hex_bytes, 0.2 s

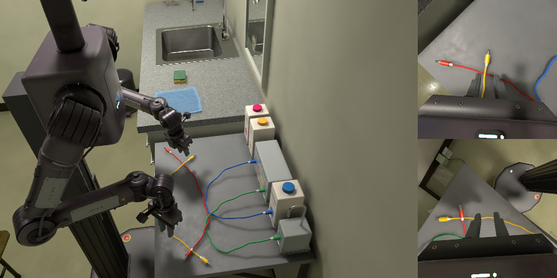R -188 970 617, -6 99 -8, -79 0 61, 26. L -152 972 1003, 14 98 16, 78 -1 -62, 26. Base. Camera 1057, -3 67 74, 100 5 0

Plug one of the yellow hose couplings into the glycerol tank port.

800800800800800800C278027F48388057F3810C3E800800800
